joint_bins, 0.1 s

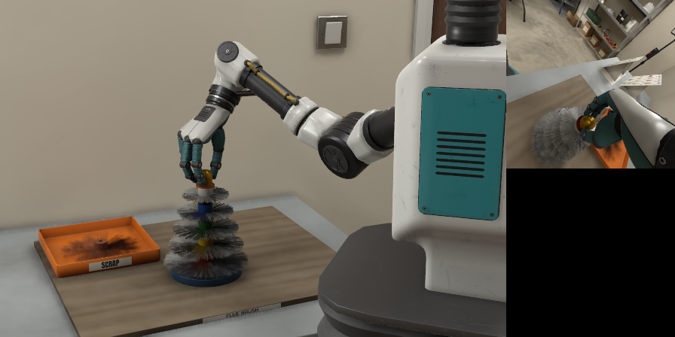R joints 48 35 72 66 -108 -63, 536 -395 983, 0 0 -100, 39 92 0, 24, tips 15 27 125, 24 65 126, 7 66 126, -10 40 66, -21 39 60. Torso joints 359. Base. Camera -97 1001 1468, 34 -89 -29, -93 -36 0

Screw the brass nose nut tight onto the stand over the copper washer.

125 129 132 129 131 134 20 129 134 126 127 125 127 128 125 127 128 128 127 128 128 128 128 128 128 128
